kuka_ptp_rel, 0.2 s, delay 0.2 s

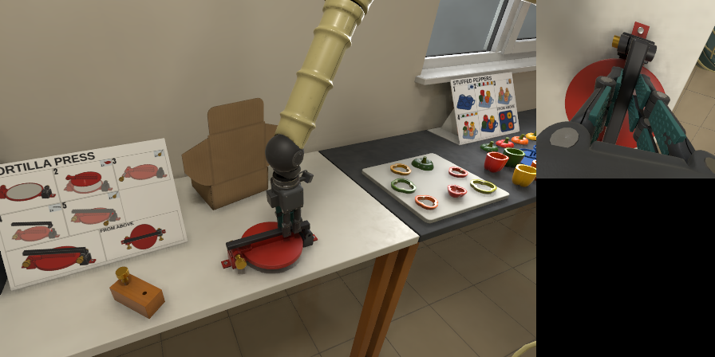R joints 116 41 15 107 -81 -38 21, 622 -417 80, -8 -9 -99, -44 89 -5, 20. Torso joints 825. Base. Camera 637 212 621, 6 -85 -53, -100 -7 0

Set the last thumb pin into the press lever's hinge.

PTP_REL {A1 0.19, A2 -0.02, A3 -0.01, A4 0.11, A5 0.08, A6 -0.09, A7 0.00}
GRIP(35.8)
